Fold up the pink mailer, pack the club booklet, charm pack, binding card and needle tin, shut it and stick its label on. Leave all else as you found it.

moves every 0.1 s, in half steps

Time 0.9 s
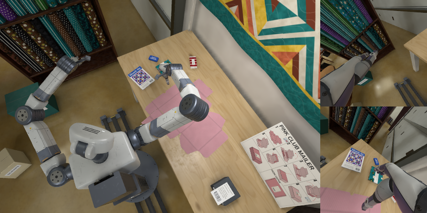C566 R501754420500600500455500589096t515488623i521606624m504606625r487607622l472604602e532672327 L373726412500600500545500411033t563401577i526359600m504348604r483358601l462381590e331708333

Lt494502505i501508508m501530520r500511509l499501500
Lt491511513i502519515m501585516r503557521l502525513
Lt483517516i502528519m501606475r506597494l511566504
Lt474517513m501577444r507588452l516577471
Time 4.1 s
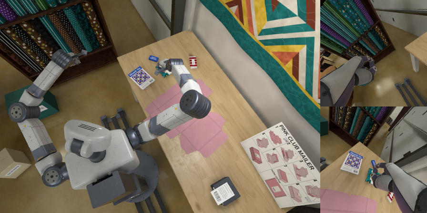C566 R501742420500600500455500589000t533578595i529610621m505541564r490538559l478538555e532662326 L373714412500600500545500411000t533422594i529390621m506459564r490462559l478463555e332697333

R500454500e500454500 L500454500e500454500
R500456500e500456500 L500456500e500456500
R500458500e500456500 L500458500e500458500
R500456500e500456500 L500454500e500456500
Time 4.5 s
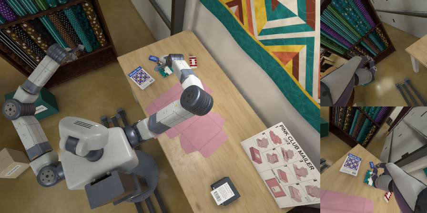C566 R501733420500600500455500589000t533578595i529610621m505541564r490538559l478538555e532653326 L373705412500600500545500411000t533422594i529390621m506459564r490462559l478463555e332688333

R500456500e500456500 L500456500e500456500
R500454500e500456500 L500454500e500456500
R500458500e500456500 L500458500e500456500
R500456500e500456500 L500456500e500456500
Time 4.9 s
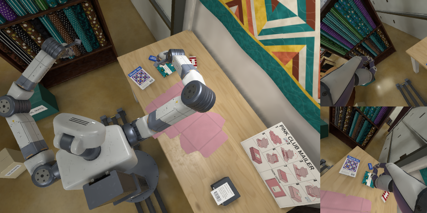C566 R501725420500600500455500589000t533578595i529610621m505541564r490538559l478538555e532644326 L373697412500600500545500411000t533422594i529390621m506459564r490462559l478463555e332679333

R500460500e500456500 L500460500e498458501
R500456500e502456499 L500456500e500456500
R500458500e500456500 L500456500e500456500
R500456500e500456500 L500456500e500456500
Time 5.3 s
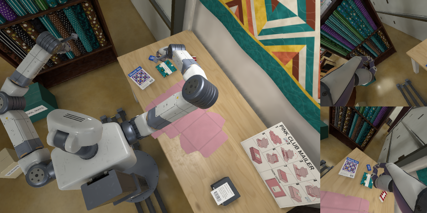C566 R501716420500600500455500589000t533578595i529610621m505541564r490538559l478538555e532636326 L373688412500600500545500411000t533422594i529390621m506459564r490462559l478463555e332670333

R500458500e500456500 L500458500e500458500
R500454500e502454499 L500456500e500456500
R500458500e501454502 L500458500e498456501
R500468500e501456504 L500468500e496460499
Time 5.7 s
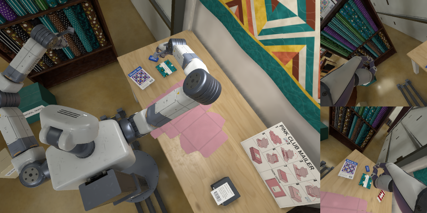C566 R501707420500600500455500589000t533578595i529610621m505541564r490538559l478538555e532627326 L373679412500600500545500411000t533422594i529390621m506459564r490462559l478463555e332662333

R499482498e501472504 L500480500e496474499
hold
hold
R501498502 L500500500
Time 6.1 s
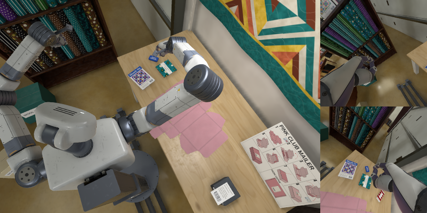C566 R501705420500600500455500589000t533578595i529610621m505541564r490538559l478538555e532623327 L373677412500600500545500411000t533422594i529390621m506459564r490462559l478463555e331659333

hold
hold
hold
B500500497
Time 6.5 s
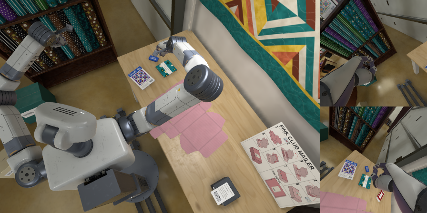C566 R501705420500600500455500589000t533578595i529610621m505541564r490538559l478538555e532623327 L373677412500600500545500411000t533422594i529390621m506459564r490462559l478463555e331659333

B501500492
B502500485
B503500478
B503500470
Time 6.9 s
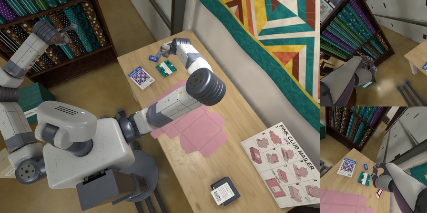C566 R507705417500600500459500591000t533578595i529610621m505541564r490538559l478538555e534623324 L380677415500600500541500409000t533422594i529390621m506459564r490462559l478463555e333659337

B504500463
B505500457
B506501451
B506501445
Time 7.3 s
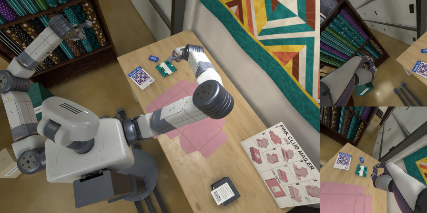C566 R524705408500600500472500596000t533578595i529610621m505541564r490538559l478538555e539623313 L397677423500600500529500404000t533422594i529390621m506459564r490462559l478463555e341659350

B507501439
B508502434
B509502429
B510503425
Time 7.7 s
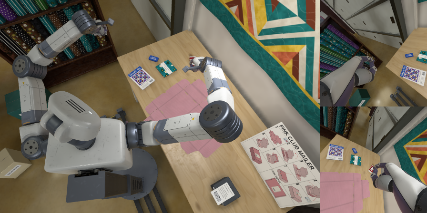C566 R546705390500600500491500600000t533578595i529610621m505541564r490538559l478538555e542623295 L425677430500600500510500400000t533422594i529390621m506459564r490462559l478463555e355659368

B510504421
B510504418
B511505416
B511507414
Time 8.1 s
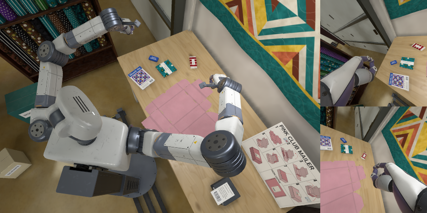C566 R567705364500600500514500599000t533578595i529610621m505541564r490538559l478538555e541623272 L458677431500600500486500401000t533422594i529390621m506459564r490462559l478463555e376659387

B511507412
B510507411
R500500500 B510509410
B509509411
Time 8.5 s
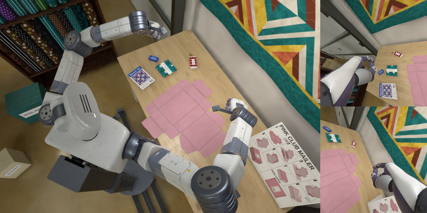C566 R580705335500600500536500593000t533578595i529610621m505541564r490538559l478538555e532623249 L489677424500600500464500407000t533422594i529390621m506459564r490462559l478463555e401659402

B509509413
B508510412
B507511414
B506510417
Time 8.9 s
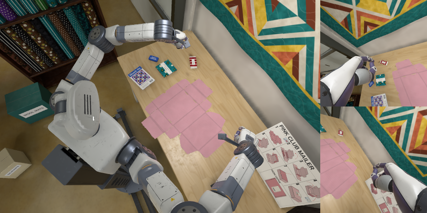C566 R584705299500600500558500581000t533578595i529610621m505541564r490538559l478538555e517624228 L518677408500600500442500419000t533422594i529390621m506459564r490462559l478463555e428659409

B505509421
B504509424
B503509428
B502508433
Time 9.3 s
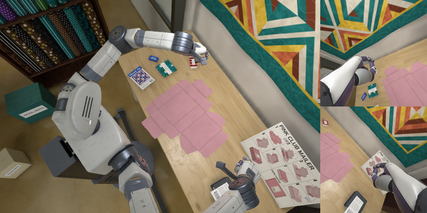C566 R579705264500600500576500565000t533578595i529610621m505541564r490538559l478538555e499624212 L541677386500600500424500435000t533422594i529390621m506459564r490462559l478463555e452659408

B502507439
B502506443
B501506449
B500505455
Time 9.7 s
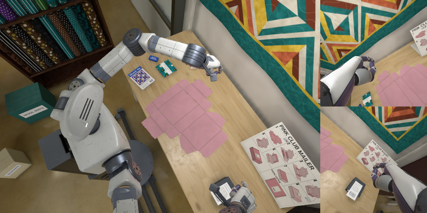C566 R572705244500600500585500553000t533578595i529610621m505541564r490538559l478538555e483623203 L552677370500600500416500446000t533422594i529390621m506459564r490462559l478463555e469659404

B500504462
B501503469
B500503476
B500502483
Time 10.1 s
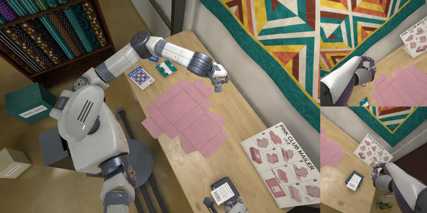C566 R565705231500600500589500545000t533578595i529610621m505541564r490538559l478538555e473623199 L557677358500600500411500455000t533422594i529390621m506459564r490462559l478463555e478659400

B500501490
hold
hold
hold
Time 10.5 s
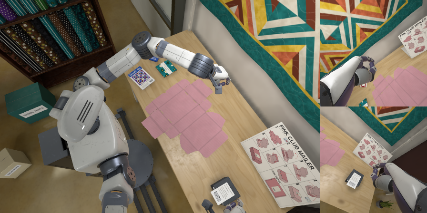C566 R564705229500600500590500544000t533578595i529610621m505541564r490538559l478538555e471623198 L558677356500600500410500456000t533422594i529390621m506459564r490462559l478463555e479659399

hold
hold
R501502502502498499500
R504504507503496497500
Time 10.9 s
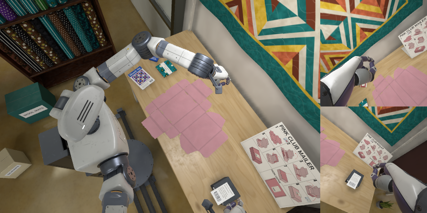C566 R564705229500600501590500544000t533578595i529610621m505541564r490538559l478538555e471624198 L558677356500600500410500456000t533422594i529390621m506459564r490462559l478463555e479659399

R508510512505492494500e510510491
R514514519506490492500e515514489
R518518526507488489500e520522483
R523522533510486486500e523532478
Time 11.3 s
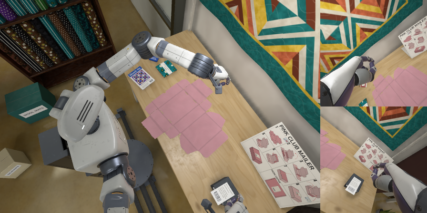C566 R567708233506600505586492550000t533578595i529610621m505541564r490538559l478538555e473627195 L558677356500600500410500456000t533422594i529390621m506459564r490462559l478463555e479659399

R526524536512482484500e526538475
R529528539513482481500e530546470
R531530540512484477500e532552467
R533534544513486475500e534560468
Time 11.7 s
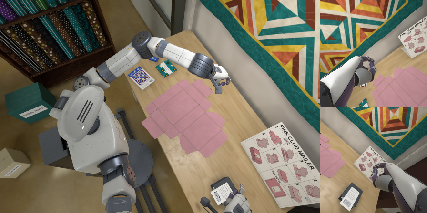C566 R574713241518597514578477559000t533578595i529610621m505541564r490538559l478538555e479635190 L558677356500600500410500456000t533422594i529390621m506459564r490462559l478463555e479659399

R535538546513488473500e536568468
R539540544510490472500e539576469
R538544543506494473500e541582470
R537550539504498474500
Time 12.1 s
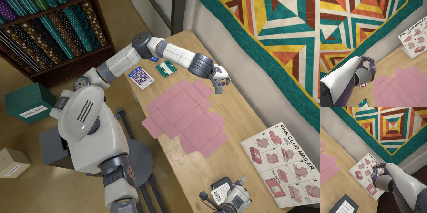C566 R582721250534592522569460561000t533578595i529610621m505541564r490538559l478538555e487649185 L558677356500600500410500456000t533422594i529390621m506459564r490462559l478463555e479659399

R533558538501502475500e539596477
R528568537497504478500
R523580539491508484500e541612489
R514590540486508490500e539616496
